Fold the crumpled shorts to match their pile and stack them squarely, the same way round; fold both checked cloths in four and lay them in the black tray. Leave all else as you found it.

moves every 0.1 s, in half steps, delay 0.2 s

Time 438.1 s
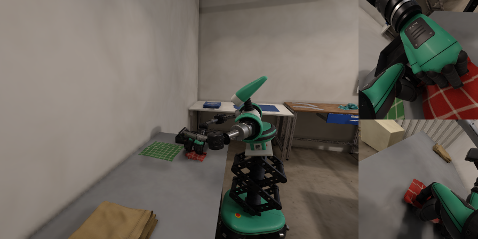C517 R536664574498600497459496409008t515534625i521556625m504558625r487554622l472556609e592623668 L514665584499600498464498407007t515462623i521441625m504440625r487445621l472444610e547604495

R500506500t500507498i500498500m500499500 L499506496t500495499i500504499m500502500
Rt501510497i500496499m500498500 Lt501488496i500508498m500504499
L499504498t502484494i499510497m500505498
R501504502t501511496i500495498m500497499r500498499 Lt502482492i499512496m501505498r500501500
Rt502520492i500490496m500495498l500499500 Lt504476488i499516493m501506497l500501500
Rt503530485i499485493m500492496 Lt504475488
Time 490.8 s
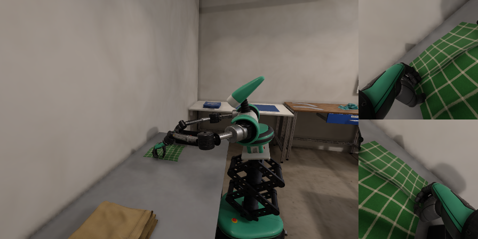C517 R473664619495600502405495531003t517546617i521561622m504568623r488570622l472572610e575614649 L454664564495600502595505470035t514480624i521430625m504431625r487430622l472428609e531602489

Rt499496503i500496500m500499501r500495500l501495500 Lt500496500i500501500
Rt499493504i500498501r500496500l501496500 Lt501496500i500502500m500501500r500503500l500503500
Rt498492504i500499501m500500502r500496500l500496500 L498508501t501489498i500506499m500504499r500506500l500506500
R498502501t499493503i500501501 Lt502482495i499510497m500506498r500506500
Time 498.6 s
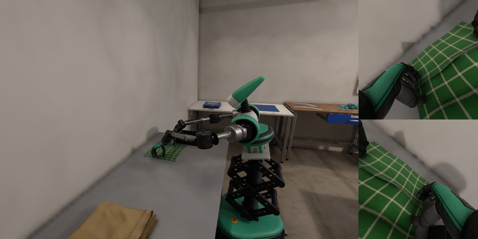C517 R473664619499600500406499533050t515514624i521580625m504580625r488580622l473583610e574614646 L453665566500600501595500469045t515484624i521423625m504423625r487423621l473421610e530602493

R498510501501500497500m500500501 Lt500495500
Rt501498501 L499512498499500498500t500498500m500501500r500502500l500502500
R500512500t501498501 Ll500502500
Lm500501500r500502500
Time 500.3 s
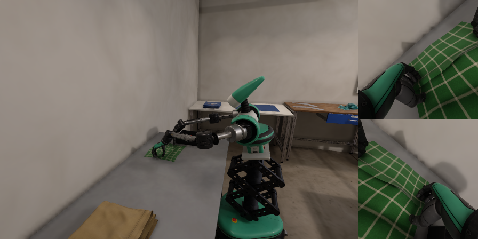C517 R472664619500600500406500533051t515513625i521580625m504579625r488580622l473583610e574614646 L453665566500600501595500469039t515480624i521426625m504426625r487431621l473429610e530602493

Ri501500500
hold
R501512502m500502502
Rt500501501
R499512503499500498500
Rm501502501
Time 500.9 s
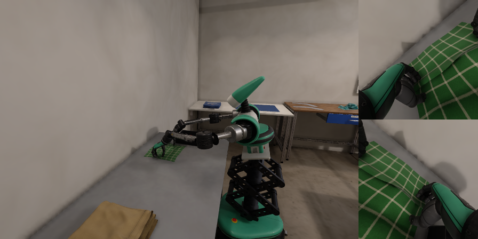C517 R473664618499600501406499533052t515513624i521580625m503580625r488580622l473583610e574614646 L453665566499600501595501469038t515480624i521426626m504426625r487431621l473429610e530602493

Rt499501500
Rt499502500
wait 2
Rt499500500i499501500m500504501r500501500l500501500 L502514499
R500512500t499500499 Lt500502501i500498500m500498501r500496500l500496500
R502512499t499498499i500502500m500506501r500502500l500502500 L504514499t500505501i500496500m500496501r500491500l500491500
R503512501i500502500 L505514496t500507501i500494500m500494501r500489500l500490500
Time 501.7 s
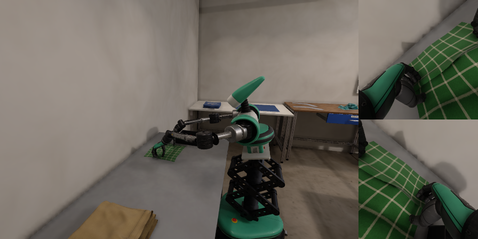C517 R473664619499600500406499533051t515513625i521580625m504580625r488581622l473583610e574614646 L453665566499600501595501469039t515480624i521426626m504426625r487431621l473429610e530603493

R503512501t499496500i500503500m500507501r500503500l500502500 L505514496i500495500m500495500r500493500
R503512501t500498500 L503514497t500509500i500494500m500492500r500495500l500495499
R502512499t500497501i500503500m500508501r500503500l500502500 L503514497i500497500m500494500r500498500l500498500
R502512499 L503514497t500510500i500494500m499492501r500496500l500496500
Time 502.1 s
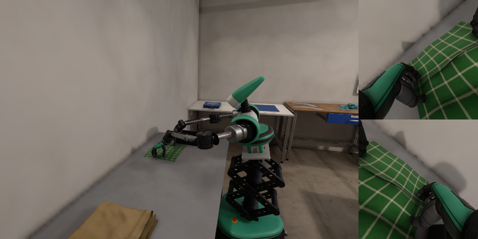C517 R473664618499600501406499533056t514511624i521583625m504583625r487583622l472586610e574614647 L454665566500600501595500469046t515483624i521421626m504422625r487421621l472419610e530602493

R502514499t501496500i500502500m500508500r500503500l500502500 L503514497t500508500
R502514499t501496500m500506500r500502500 L503514497t500508500i501494500m499493501r500496500l500497500
R502514499t501494500i500502500m500506500r500502500l500502499 L503514497t501508499i501494499m500492500r500496500l501499500
R504512499 L503514497i501495499m500492500l501498500
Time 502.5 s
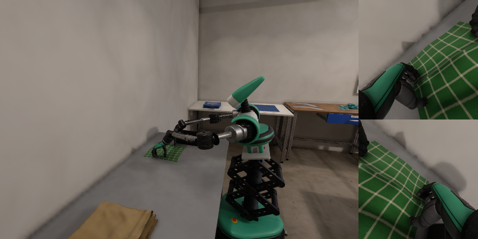C517 R474664618499600501406499533062t514509624i521585625m504588625r487586622l472588610e574614647 L455665566500600501595500469061t515492624i521416625m504417625r487417621l472414609e530602492

Rt501494500i500503500m500504501r500502500l500503499 L503514497t501506500i500495500m500492501r500496500l500496499
R503512501 L504512499t500503500i499500500m500493501
R503514501t501495499i500503500r500503500 L504512499t500503500i499500500m500493501r500497500l500497499
R502514499 L504514499t500501500i500501500l500498499
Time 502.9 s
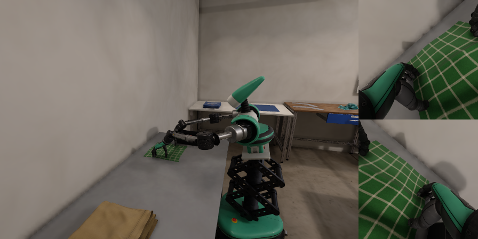C517 R474664618499600501406499533071t515504625i521588625m504592625r487588622l473588610e575615647 L456665565500600501595501469074t515499624i522409625m504411624r487412621l473411609e530602491

R502512499i500501500m500501501 Lm500495501
Rt500504501i500498500m500500501r500497500l500497501 L501514497t500500501l500499500
Rt500510501i500495500m500497500r500495500l500496501 Lm500497501
Rt500512501i500495500 Lt500500501
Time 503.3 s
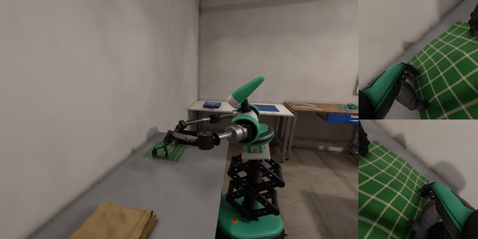C517 R475664618499600501406498533076t516500624i521590625m504593625r487590622l472591609e575615648 L456665565499600500595501469075t515499624i521410625m504408625r487410621l473409608e531602491

Rm500496500 Li500502500r500501500l500501501
Ri500498500m500496500r500498500l500498500 Lt500495500i500504500m500501500r500505500l500505501
Rt500504500r500497500l500497500 Lt500489500i500507500m500503500
Rt500502500r500497500 L500514500t500482499i499509500m500505500
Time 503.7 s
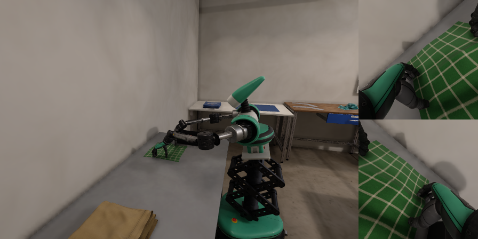C517 R475664618499600500406499533065t515508625i521585625m504591625r487585622l472587610e575615648 L456665565500600501595500469074t515498625i521411625m504407625r487411621l473409608e531602491

Ri500499500m500497501r500497500l500498499 Li500508500m500506500r500502500l500502500
Lt500489499m500506500r500504500l500504500
Rt500501500 Li500505500m500507500r500508500l500507500
Rr500499500 Lm500506501r500508500l500508500
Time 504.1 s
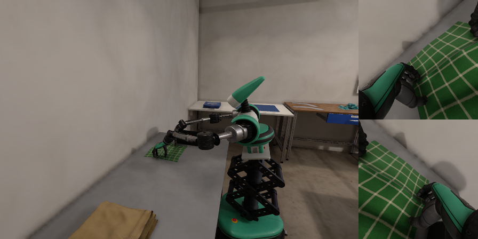C517 R475664618499600500406499533063t515509625i521584625m504589625r487582622l472583609e575615648 L457665565500600500595500469054t515485624i521420625m504412624r487415621l473414609e531602491

R501514502 Lt501500500m500505501r500507500l500506500
Rt500501500 Lm500504500l500504500
Rl500499500 Lt500501500i500502500m500503500r500503500l500503500
Lr500503500
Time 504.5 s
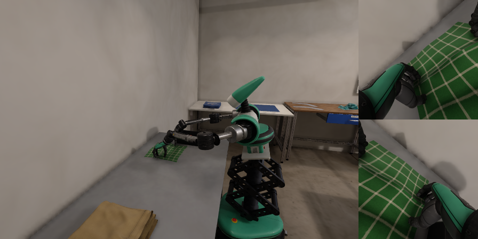C517 R475664618499600501406499533063t515508625i521584625m504588625r487581622l472583609e575615648 L456665565500600501595500469048t515483624i521424625m504417625r487424621l473422609e531602491

Ll500502500
Rt499500500m500499500l500501501 Lm500501501
R502512499t500498500i500503500m500500501r500504500l501501501
Rt500496500i500505500m500501500r500508500l501505500
R504512500t500493500i500508500m500504500r500511500l501508499
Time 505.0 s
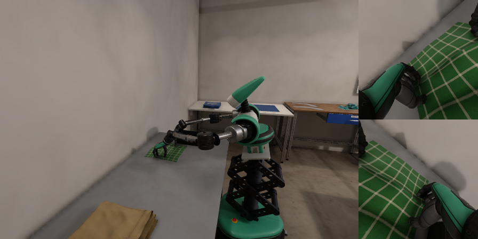C517 R475664618499600501406499533063t515508625i521584625m504589625r487581622l472583609e575615648 L456665565500600501595500469047t515484624i521424625m504420625r487428621l473425609e531602491

R504512500t500495500i500504500m500502500r500507500l500505500
R504512500t500492500i500505500m500505501r500506500l499508498
R502512499t500493500
Rt500494499m500504501 Ll500501500
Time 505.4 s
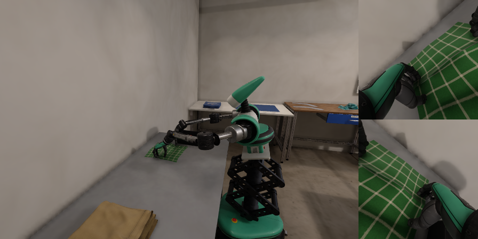C517 R475664618499600501406499533072t515504625i521591625m504591625r487591622l473590609e575615649 L456665565500600501595501469046t515484624i521425625m504420625r487428621l473425609e531602491

Rt500496499m500504501 Lm500501500
Rt500497499m500505501
hold
Rt500502501 Lt500501501
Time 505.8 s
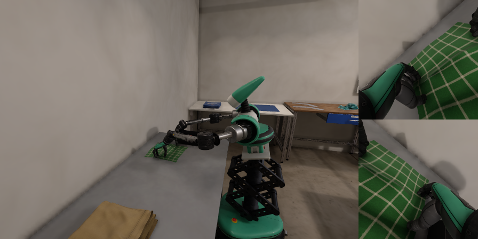C517 R476664617499600501406499533081t515497624i521593626m504592625r487594622l472595607e575615649 L456665565499600501595501469046t515483624i521425625m504420625r487428621l473426609e531602491

Rt500503501 Lr500501500
hold
Rt500501500l500501499 Lm500501500
Rt500504500i500498500m500499500r500495500l500497501 L499514498t500499500i500502500m500502500l500501500
Rt500509501i500496500m500497500l500495502 Lt500498500i500503500
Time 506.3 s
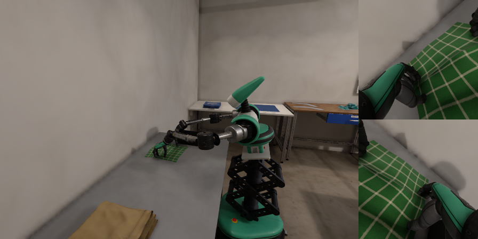C517 R476664617499600501406498533081t515498624i521593626m504594625r487594622l472595607e575615649 L456665565500600501595500469045t515483624i521425625m504420625r487429621l473426609e531602491

Rt500509501i500495500r500495500
Rm500496500r500497500l500496502 Lm500502501r500501500
Rt500504500i500499500r500497500l500497501 L499512498l500501500
Rt501502500 Lt500499500
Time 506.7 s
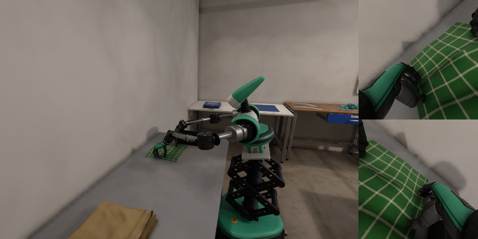C517 R476664617499600501406499533074t515502625i521589625m504593625r487589622l472591609e575615649 L456665565500600501595500469043t515482624i521427625m504422625r487429621l473427609e531602491

R501512502500500500500r500498500l500498500 L499514498r500501500
Rt501501500m500498501r500498500l500500499 Ll500501500
Rl500501499 Lr500501500
Rl500502499
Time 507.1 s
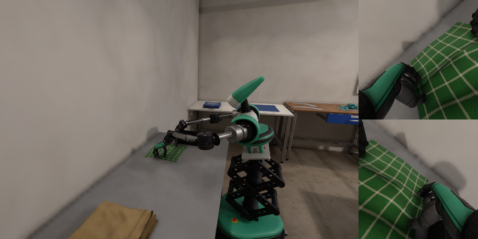C517 R476664617499600500406499533072t515503625i521589625m504591625r487586622l473585610e575615649 L456665565500600501595500469042t515482624i521428625m504423625r487430621l473428609e531602491

hold
Rr500499500l499503499
Rt499500500r500500499l499504499 Lr500499500
R500514500t500499500i500501500r500505500l499507498 Li500498500m500501500r500497500l500497500
Rt500503500i500499500r500502500l499505498 L502514499i500497500r500494500l500494500
Rt500507500i500496500m500498500r500499500l499502499 Lm500500501
R502514499t501514500i500493500m500496500l499500499 Lm500502500
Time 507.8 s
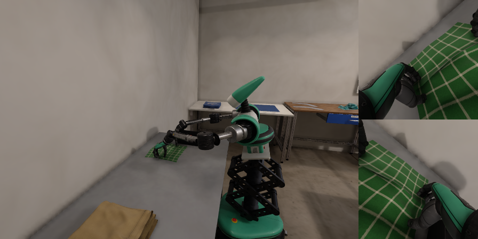C517 R476664617499600501406499533072t515503625i521589626m504591625r487586622l473585610e575615649 L456665565500600501595500469042t515482624i521428625m504423625r487430621l472428609e531602491

Rt501522499i500489500m500493500r500497500l499500499 L501514497t500499500m500500501r500499500l500499500
Rt502527497i500487499m500491500r500496500l499500499 Lt500498500r500503500l500503500
R499514503t502521497i500489499m500491500r500494500l499498498 L501516497t500494499i500503500m500501500r500505500l500504500
Rt501510498i500491499m500491500r500490500l499494498 Lt501489499i500505500m500502500r500504500l500504500
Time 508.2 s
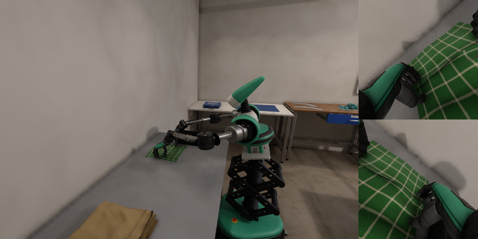C517 R476664617499600500406499533059t515510624i521582626m504588625r488585622l473583611e575615649 L457665565500600500595500469042t515481624i521425625m504424625r487425621l472423609e531602491

Rt499500500m500492500r500489500l499493498 Lt501488499i500505500
R502512499t499496501i500498500m500495500r500493500l499497499 L502514499t501489498i500506499m500503500r500501500l500502500
Rt499490502i500505501m500501501r500502500l500503500 Lt500494499m500504500r500503500l500503500
Rt499484502i500511501m500507501r500510500l501506500 Lt500499500i500503500r500504500l500504500
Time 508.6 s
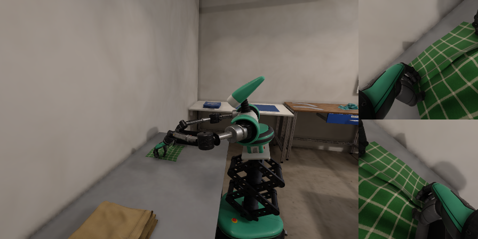C517 R476664617498600501406498533029t516530622i521571624m504577624r488575622l472576609e576615650 L457665565500600501595501469031t516473623i521428625m504425625r488429621l472427609e531602490

Rt499483502i500512501m500508501r500511500l501509500 L501514497t500503501
Rt500483501i500511500m500508501l500507500 Lt499512502i500494501m500498501r500495500l500495500
R498502501500500500500t500486501i500507500m500505501 L498502501500500500500i500493502m500497502
Rt500488500i500503500m500504501 Lt499510501i500492501m500496501
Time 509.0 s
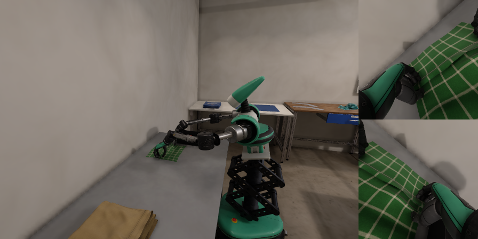C517 R476664617498600500406498533045t515520624i521579625m504580625r488581622l473581609e576615650 L457665565499600501595501469023t516468623i521432624m504429624r488433621l472431609e531603490

Rt500492500i500499500 Lt500508501i500493501m500497502
Rt500498500 Lm500497501
Rt500503500i500498500
Rt500502500r500499500 Li500501500
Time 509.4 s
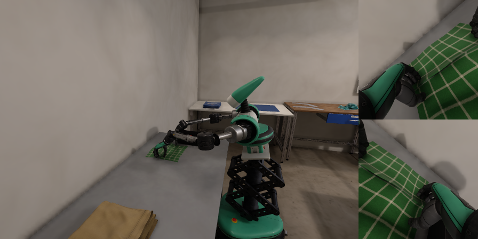C517 R476664617498600500406498533064t515505624i521585625m504584625r488584622l472586609e576615650 L457665565499600501595501469038t515479624i521425626m504427625r487427621l472425609e531603490

Rt501510500i500495500m500497500r500495500l500495500 Li500503499
Rt501518499i500491499m500494499r500494500l500494500 Lt501500500i500504499
Rt501522498i500489499m500493499
Rt501515498i500492499m500492499r500494500l500495500 Lt500499500i500501500
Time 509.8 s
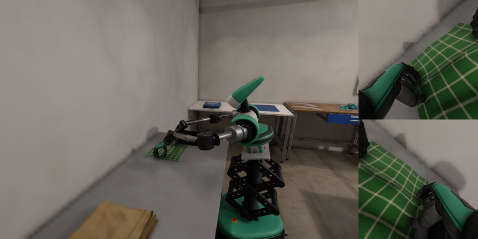C517 R476664617498600501406498533058t515509624i521581625m504584625r488581622l472583610e576615650 L457665565499600501595501469041t515482624i521425625m504426626r487427621l472425609e531602490

Rt500506499i500494500m500493500r500492500l500492500 Lm500499500
Rt500499500m500494500r500491500l500491500
Rt499497501r500493500l500493500 Lt500498500
Rt499497501m500497500r500495500l500495500
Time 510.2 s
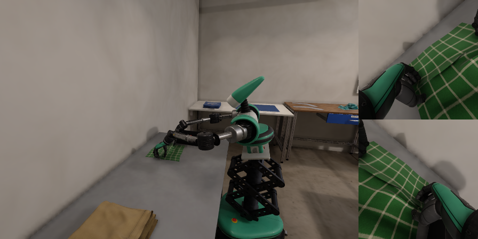C517 R476664617498600501406498533031t516527623i521571624m504574624r488573622l472575609e576615650 L457665565499600501595501469040t515482624i521427625m504426625r487427621l472425609e531602490

Rt499497501
Rm500498501r500498500l500498500 Lt501498500
Rt500497501r500498500l500498500
Ri500500501
Rm500499500 Lt500498500
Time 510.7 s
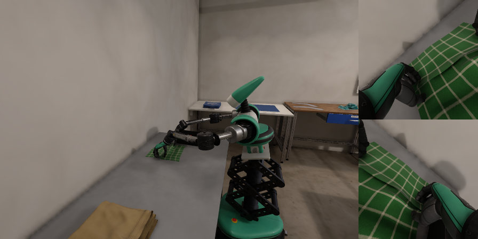C517 R476664617498600500406498533031t515524624i521569625m504570625r488566622l472568609e576615650 L457665565499600501595501469039t515480624i521427625m504426625r487427621l472425609e531602490

Ri500499500r500499500l500499500
Rm500498500r500498500l500498500 Lm500500501
hold
Rt500499500i500499500 Lt501500500r500499500l500499500
R500506500i500500501r500501500l500501500 L499508498m500499500
R500508500t500500501i500501500m500502500r500505500l500505500
Ri500502500r500508500l500508500 L499510498
R498510501499500498500i500503500m500503500 Lt500501500
R498510501t500499500
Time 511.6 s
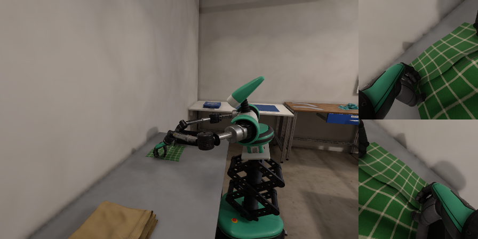C517 R476664617498600500406498533030t515523624i521568625m504568625r488565622l472567610e576615650 L457665565499600501595501469037t515479624i521427625m504426625r487426621l472424609e531603490

Ri500501500 Lt500502500
hold
hold
Rt500498500 Lt500502500
Rt500496500i500502500m499503500r500503500l500503500 L500510500t500504500i500499500m500498500r500499500l500499500
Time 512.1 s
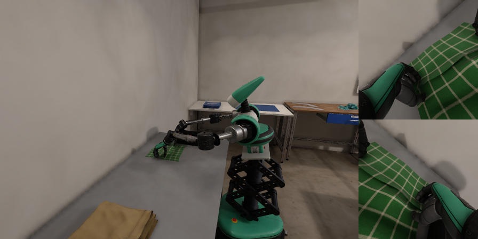C517 R476664617499600500406499533032t515523624i521571625m504571625r488571622l472573609e576615649 L457665565499600501595501469038t515479624i521427625m504426625r487426621l472424609e531603490

R500510500t500495500 Lm500497500
Rt500493500i501505500m499506500r500504500l500504500 L500512500t500506500i500497500m500496500r500498500l500498500
Rt500492501i501505501m500506501 Lt500506501m500496501
R500510500i501505501 L501512497i500497500
R500512500t501494501 Lt501505501m500497501
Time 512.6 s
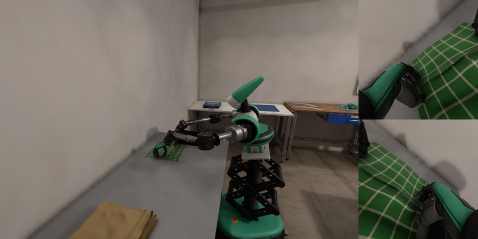C517 R476664617499600500406499533038t515520624i521573625m504574625r488575622l472577610e576615649 L457665565499600501595501469041t515481624i521425625m504424625r487424621l472422609e531603490

R500512500t501493500i500505500m500505501r500503500l501503500 Lt501506501i500498501m500496501r500498500l500498500
Lt501506501
R500512500t501492500i500507499m500507500r500504500l500504500 Lt501507501i500499500m500496501r500498500l500498500
R501510502r500503500 Lt501507500
R503510501t500493500i500506499m500508500r500504500l500504500 L501514497t501507500i500498499m500496500r500498500l500498500
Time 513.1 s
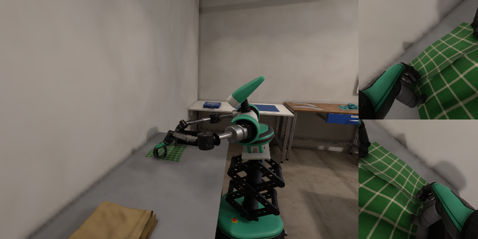C517 R476664617499600500406499533048t515515624i521578626m504578625r487577622l472579610e576615649 L457665565499600501595501469046t515483624i521422626m504422625r487423621l472421609e531603490

Ri500501500 L501512497
R500512500t500493500i500501501m500507501r500504500l500505500 L501512497t501506500i500498500m500495500r500497500l500497500
R500512500r500503500 Lr500498500
Rt500494500i500502500m500507501r500505500l500502500 Lt501505500i500498500m500496500r500498500l500498500
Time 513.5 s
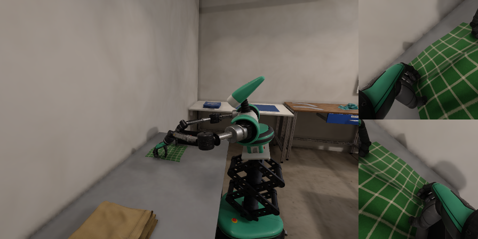C517 R477664617499600500406499533061t515508624i521585625m504584625r487582622l472584610e576615650 L457665565499600501595501469053t515488624i521421625m504419625r487421621l472419609e531603490

R502510499l500502500 L501512497
Rt500495500i500504500m500508501r500505500l500504499 Lt501504500i500498500m500497500r500498500l500498500
R501512502r500503500l500503499
R501512502t500495499i500504500m501508500r500504500l500504499 L502512499t501504500i500498500m500497501r500498500l500498500
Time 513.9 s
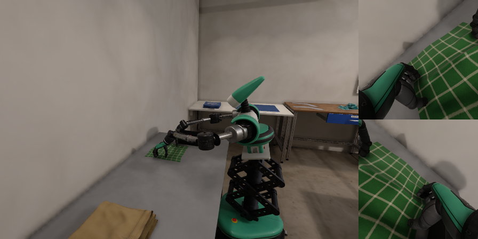C517 R477664617498600500406498533069t515503624i521586625m504589625r487586622l472588610e576616650 L457665565499600501595501469059t515491624i521419625m504416625r487418621l472416609e531603490

Rt500497500 Lm500498501
R501510502t500496500i500504500m501507500r500504500l500504498 Lt501504500i500497500m500497501r500498500l501498500
R501510502 L499514498r500498500
R502512499t500494499i500504500m500507500r500504500l500505498 L501514497t501505500i500497500m500496500r500497500l500498500
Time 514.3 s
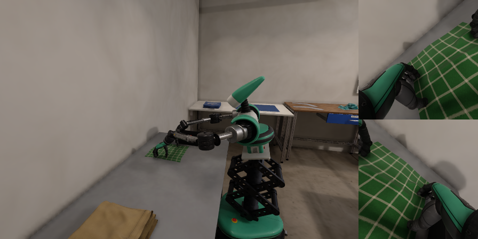C517 R477664617498600501406498533078t515499624i521590625m504595625r487591622l472592608e576616650 L457665565499600501595501469062t515493624i521417625m504414625r487416621l472414609e531603490

Ri500503500r500503500 Lt501504500l500499500
Rt500491499i500504500m499509500r500505500l499506497 Lt501505500i500498500m500495500r500498500l500498500
R501510502
Ri500503500l500502499 L502512499m500496501
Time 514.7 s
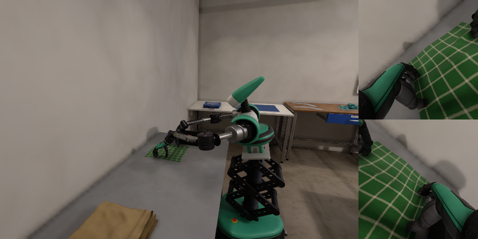C517 R478664616498600500406498533085t515496624i521595626m505597625r487595622l472596607e576616651 L458665565499600501595501469065t515493624i521414625m504413625r487413621l472411609e531603490

R499512503i500501500 Lt501505500
Rt500498500m499506501 Lt501505500
Rt500503501i500499500m500501501r500496500l500499500 L499514498
Rt500509502i500496501m500498501r500495500l500498501 Lm500498501
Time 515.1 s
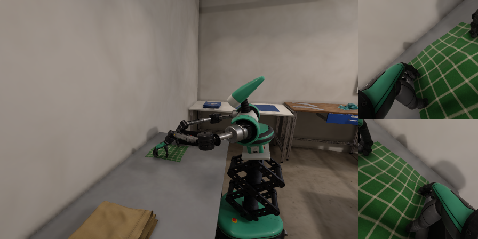C517 R478664616498600500406498533091t515493624i521598626m504599625r487598622l473596606e576616651 L458665565499600501595501469066t515494624i521413625m504412625r487413621l473412609e531603490

R499512503t500514502i499494501m500496500
Rt500516502i499493501m500495500
hold
R498512501t501510500i500498500r500499500
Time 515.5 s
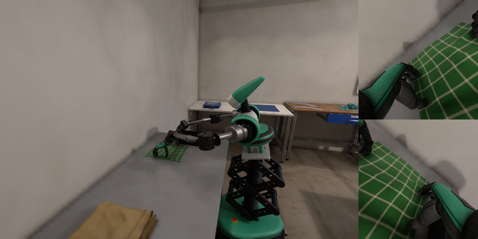C517 R478664616499600500406498533082t514498625i521594626m504598625r487594622l473594607e576616651 L458665565499600501595501469067t515494624i521413625m504412626r487413621l473412609e531603490

Rt501505500i500501500r500498500l500499500 Lm500498500
Rt501501499
Rt501499499i500502499r500498500l500498501
Rt501498499r500498500
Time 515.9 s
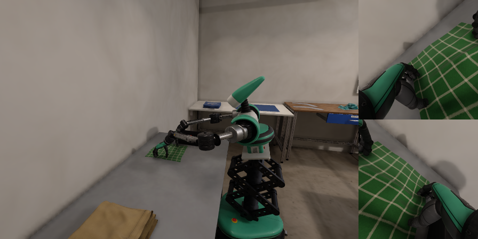C517 R478664616499600500406499533074t514504626i520591627m504595625r487592622l473593608e576616651 L458665565499600501595502469067t515494624i521413625m504412625r487413621l473412609e531603490

Rm500499500r500497500l500498501
Ri500499500m500498500r500497500l500497501
Rm500498500r500497500l500497501
Lt500504500
Rt501498501i500502500m500500501r500502500l500502499 L502512499
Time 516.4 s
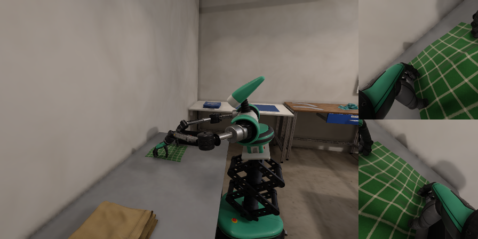C517 R478664616499600500406499533075t514503624i521592626m504594625r487589622l473590609e576616651 L457665565499600501595501469067t515494624i521413625m504412625r487413621l473412609e531603490

Rt501494500i500506500m500504501r500509500l500507497
Rt501492500i501507500m500506501r500512500l499510496 L501510497
Rt500492499l500507497 Lm500498501
Rt500494499m500506500l500504498 L499510498
Rt500495499i500503500m500507500r500503500l500503499 Lt500503500
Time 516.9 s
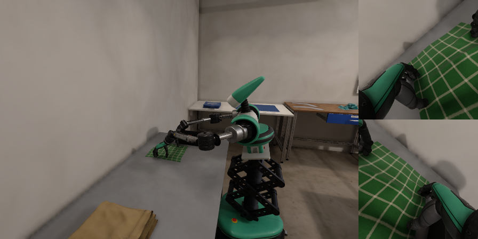C517 R478664616499600500406499533086t515497625i521598626m504596625r487598622l472597606e576616651 L458665565499600501595501469067t515494625i521413625m504412625r487413621l473412609e531603490

R501510502t500495499
Rm499507500
Rt501496499
R500508500t501496499i500501500m499508500r500503500l500503499
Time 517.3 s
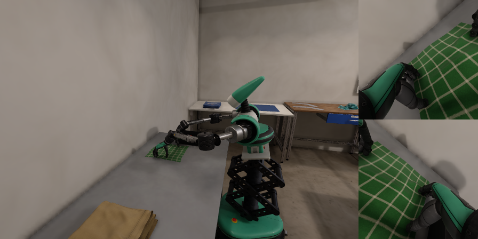C517 R478664616498600500406498533094t515492624i521602626m504600625r487601622l472600605e576616651 L458665565499600501595501469067t515495625i521413625m504413626r487413621l473411609e531603489

Rm499508500 Lm499498500
Rm500507500
Rt500501501m500503500 Lt500502499
Rt499501500i500503499m500503500r500502500l500502499
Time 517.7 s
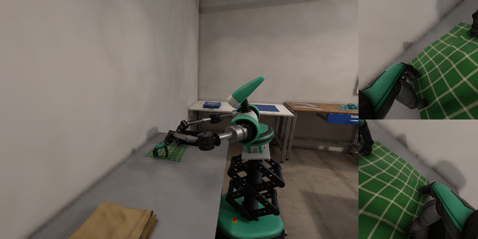C517 R478664616498600501406498533096t516488623i521602626m504607625r487604622l472602604e577616651 L458665565499600501595501469067t515495625i521413625m504413625r487413621l473411609e531603489

R500508500i500504499m500502500 Lm500497500
Lt501501500
Rm500501500
Ri499500500m500499500
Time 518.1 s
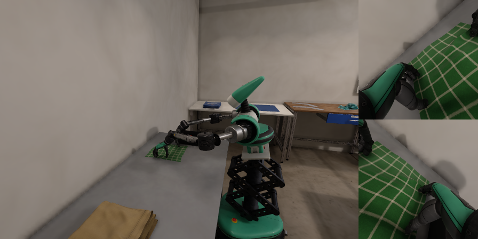C517 R478664616498600501406498533096t515489623i521605625m504609625r487606622l472604602e577616651 L458665565499600501595501469067t515495624i521413625m504413625r487413621l473411609e531603489

Ri500499500
Rm500498500 Lm500497501
hold
R500508500m501497501
Lt500500501
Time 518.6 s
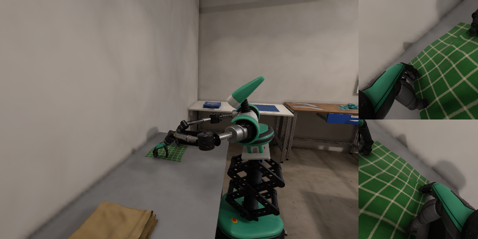C517 R478664616498600500406498533096t515489623i521604624m504608624r487606622l472604602e577616651 L458665565499600501595501469067t515495624i521413625m504413625r487413621l473411609e531603489

Rm501496501
Rm500496501
R500504500t500500499m500495501 L500506500
R500498500t500499499m500495502 L500502500
R500492500t500498499 L500494500
R500486500t500500501 L499488498
R500486500t500501501 L499488498i500502500m501500500r500502500l500501500
